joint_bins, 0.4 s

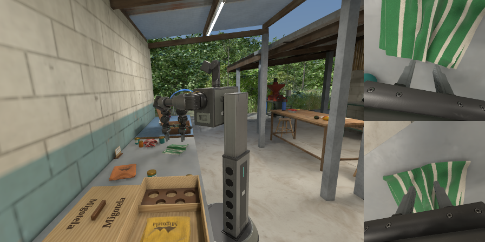R joints 84 1 -107 96 -72 -10 156, 444 -6 101, 4 2 -100, -48 88 0, 40. L joints 90 0 -121 65 -62 15 6, 582 71 101, -5 -2 -100, -48 88 1, 40. Torso joints 819. Base. Camera -690 1132 602, 69 -70 -19, -71 -70 -5

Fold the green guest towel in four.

127 129 127 123 130 130 122 92 126 123 125 117 128 134 123 92 128 141 128 122
